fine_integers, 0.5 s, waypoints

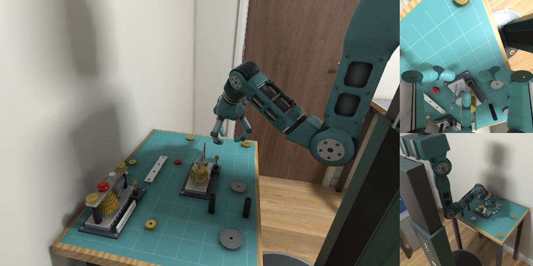R 319 -159 91, 0 1 -100, -49 87 1, 47, tips 0 -32 136, 27 16 136, -28 16 137. Base. Camera 287 497 461, 16 -87 -47, -98 -20 3
31898,-15910,9131,-7922,30371,148,4725,0,-3179,13623,2749,1587,13637,-2793,1613,13653,0,0,0

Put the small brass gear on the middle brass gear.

24768,-29708,2902,-4234,31126,10,4717,0,-3193,13625,2741,1567,13614,-2806,1647,13665,5,0,-2
